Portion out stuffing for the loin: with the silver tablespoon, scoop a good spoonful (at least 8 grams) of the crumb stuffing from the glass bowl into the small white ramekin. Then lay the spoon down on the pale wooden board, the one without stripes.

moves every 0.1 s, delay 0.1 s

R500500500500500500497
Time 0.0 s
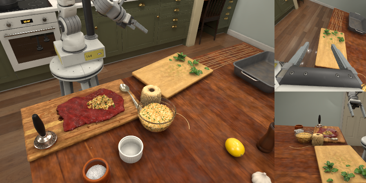C540 R507600489561562549568491427080e418516510

R500503495
R501507488500500501489
R502514474501500503500
R503521460501501504491
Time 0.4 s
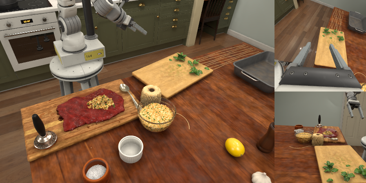C540 R507603483560563550568493427067e422518505

R504526450501503505500
R503528449501504506495
R500525456501511507500
R497521465501520507496
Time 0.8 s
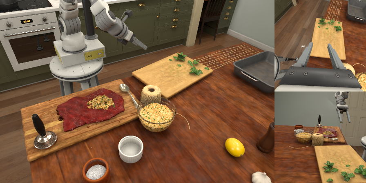C540 R508615462558567546562500422053e432523491

R493516474501528508500
R490513480501533508497
R489511484501536509500
R487511485501537509497
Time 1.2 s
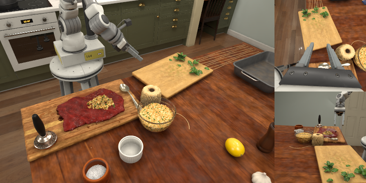C540 R505621453564574519520508402046e428521497

R487512484501537509500
R486512484501536509497
R486510486501533508500
R487509487501530507500
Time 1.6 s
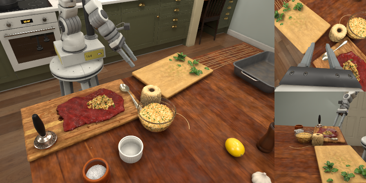C540 R499626446556582488467509406040e423518505

R488509489501528507497
R489508490501525506500
R491506492501521505500
R491506493501519504500
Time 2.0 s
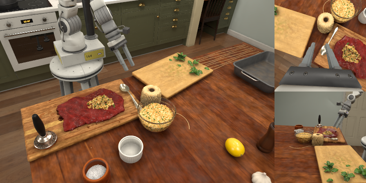C540 R494629442541587471435506424037e425518508

R492508493501519504497e521503512
R492511491501518505500e533507517
R495512490501516505500e540511520
R496514490500515504497e543514519
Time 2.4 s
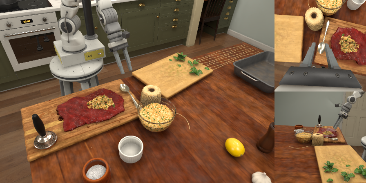C540 R491633438527589464417502444034e437520515

R500519487500511502500e542516508
R504526485500506501500e538518495
R504525486500503501500e528516489
R504517491e518511491
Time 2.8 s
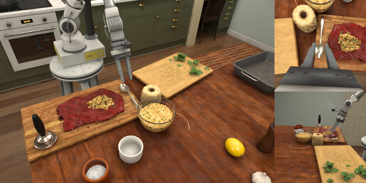C540 R492643433520590462412500453031e453528515

R502508496e508505495
Re502501498
R500500500
hold
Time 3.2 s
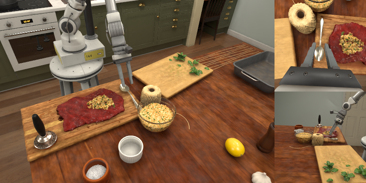C540 R492645432520590461411500453031e455529513

R500501500
R501504497
R503510494e508506493
R505517490e513511488
R506521488e514512481
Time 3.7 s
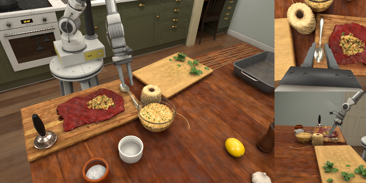C540 R493648430520590461411500453031e459532510

R506520489e510510479
R505517491e506508481
R502512495e503506487
R501507497
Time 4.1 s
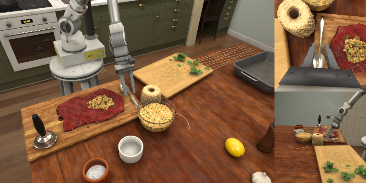C540 R495656425520590461411500454031e462535503

R501503499
hold
R500500500
R500500501500500500469
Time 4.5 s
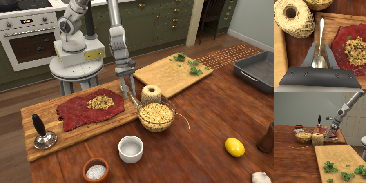C540 R495657425520590461412500453031e462536502

hold
R500500500
hold
hold
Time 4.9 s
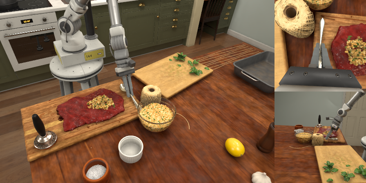C540 R495657425520590461412500453006e462536502

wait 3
R500494500
R499486501
R499475502
R499466502
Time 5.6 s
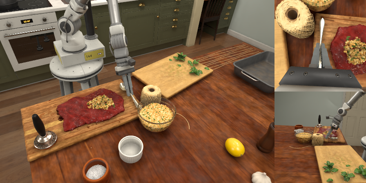C540 R495653425520590461412500453005e461534506

R499460502
R500459501500499500500
R505464494499497499500
R512473486497494498500
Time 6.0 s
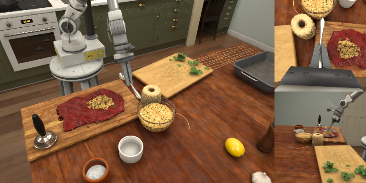C540 R495636426521590462412500452005e457530515

R519483477496489496500
R525489470495486494500
R527493466495485493500
R528494466495483494500
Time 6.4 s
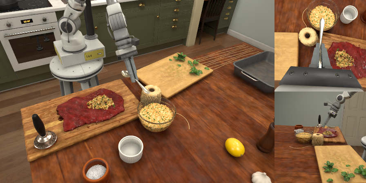C540 R504630415533586461421502438005e454529504

R528494466494483494500
R528494466494483493500
R527495466494484493500
R526495467495484493500
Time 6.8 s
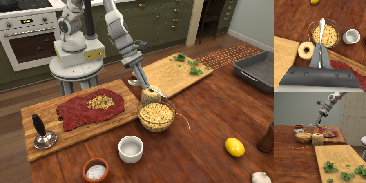C540 R516627400550579464439502421005e453534488

R527495468495484492500
R526496470494485492500
R525498474493488490500e499521469
R525499480493491487500e497519473
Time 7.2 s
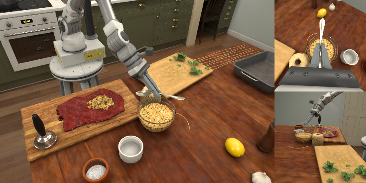C540 R527625387565571471458501409005e453543473

R525501485493495485500
R523503489494499484500
R521504492494500484500
R518504493494500485500
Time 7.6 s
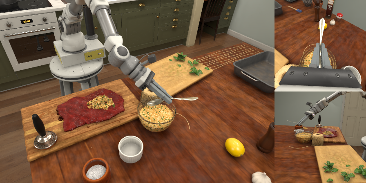C540 R537626381580552469464500407005e451550464

R514503495496501488500
R509502496497501492500
hold
hold
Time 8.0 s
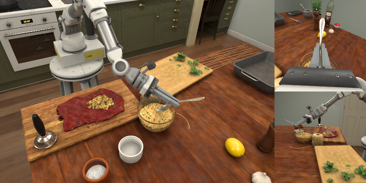C540 R542627379586538466463500407005e451554460

hold
R499503500
R498506501500500499500
R497511501
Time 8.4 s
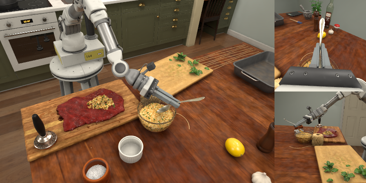C540 R542628379586537466463500407005e451554459

R496515502499500498500
R495516502
R493516502
R493515503
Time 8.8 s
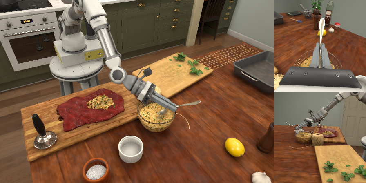C540 R540635380587535466463500407005e451557457

R493514503501500502500
R494513503502500505500
R494513502503500507500
R493512502503500508500
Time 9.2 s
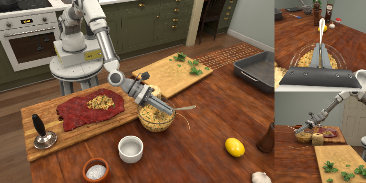C540 R537640381585541467463500407006e451557457

R492510502503500509500
R492507503503500508500
R493504503503500508500
R494501503503500508500
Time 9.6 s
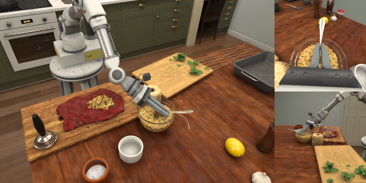C540 R534644382579553469463500407006e451555459

R496498502503500508500
R498497501504500509500
R501496500505500511500
R502495499505500512500
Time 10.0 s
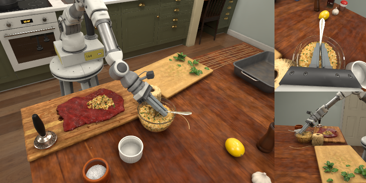C540 R533643383571565473464500407005e454554462

R502494499505500513500
R501491500504500512500
R500487500503500509500
R500483500502501505500
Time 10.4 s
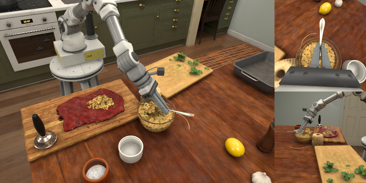C540 R533639382559577477464500407005e461555467

R500482500
R500484501500500501500
R500488500
hold
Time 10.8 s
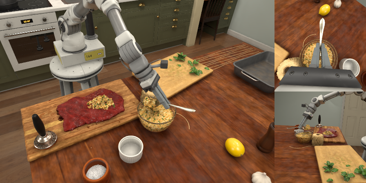C540 R533632382557579477463500407005e462554469

hold
R500500500
hold
hold
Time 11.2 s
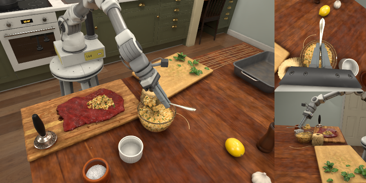C540 R533632382557579477463500407006e462554469

R498500496500501500500
R496500492500502500500
R492500485500505500500
R490499479500507500500
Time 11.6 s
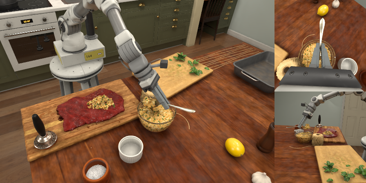C540 R532632379556579475460500408006e462555468

R487499473500509500500
R485500469500510500500
R484500468500510500500
R485500469500510500500
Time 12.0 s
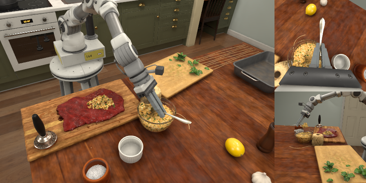C540 R525632366552579468448500415006e461560463

R485499469499511499500
R484499468499511500500
R485500469500510500500
R485501469500510500500
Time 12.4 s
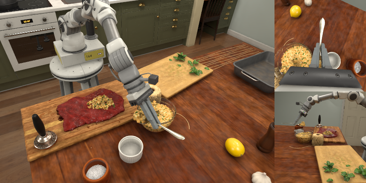C540 R519632353547579460435500424006e460567457

R486503472499509500500
R488506476499507500500
R491511480500504500500
R492515484500502499500
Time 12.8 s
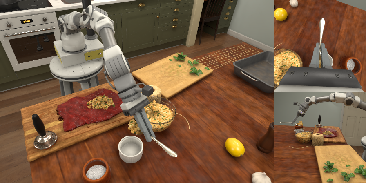C540 R513635342542579456427500431006e458577450

R494517487
R496515490
R498511494
R498506496
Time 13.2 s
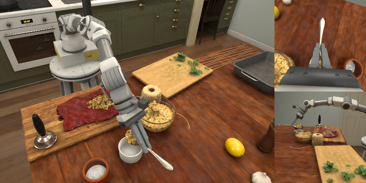C540 R511641338542579455427500432006e455584446

hold
R500501499
hold
hold
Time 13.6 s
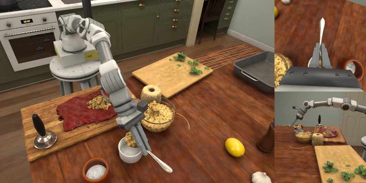C540 R511642337542579455427500432006e455585446

R500499500500501498500
R501499500501501496500
R502498499501500491500
R502499498501500487500
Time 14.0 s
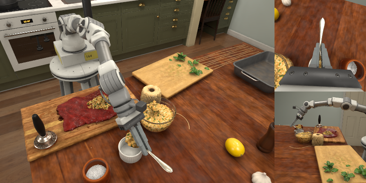C540 R512642337548576455427506432006e454583446

R502498498501501485500
R503497499501500484500
R502495500501498484500
R501494501500497484500e484495493
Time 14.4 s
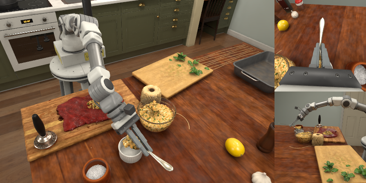C540 R513640336564563457430524432005e448580443

R501493502499496485500
R500492503498495485500
R499491503498494485500
R499491504498494486500
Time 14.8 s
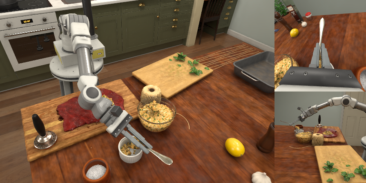C540 R513637337579546460442536427005e440579440

R499493504497494486500
R499493504497494485500
R498493503498495485500
R497492503498495486500
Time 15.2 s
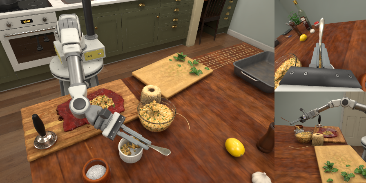C540 R513634339590527466457544421005e433583436

R496493503498494486500
R496493504497494486500
R497494503497495486500
R496494503498496487500
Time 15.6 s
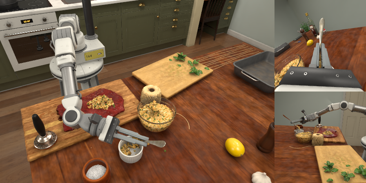C540 R511631340596506472473548417005e428592433

R497497502499496490500
R497497501499498494500
R499499501
hold
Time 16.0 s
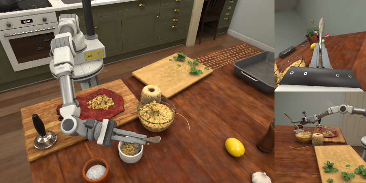C540 R510629341597496475481549415005e427598432

hold
hold
hold
R502498499501501504500
